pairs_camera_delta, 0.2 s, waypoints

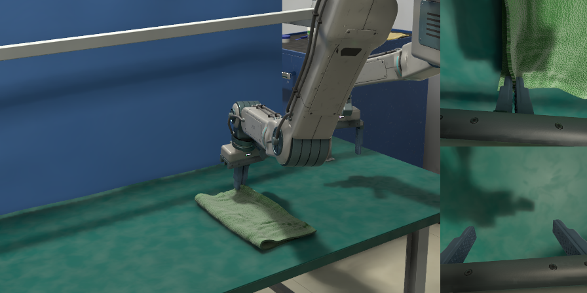R 320 15 1713, 5 95 32, -98 10 -16, 110. L 52 100 1671, -8 86 51, -86 20 -47, 3. Camera 671, -4 -95 -32

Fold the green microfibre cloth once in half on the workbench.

R: position x=+0 y=+0 z=+0 rotation rx=+0.1 ry=+0.0 rz=+0.1 | L: position x=-7 y=-12 z=+20 rotation rx=-0.1 ry=+0.0 rz=+0.0 grip=+3
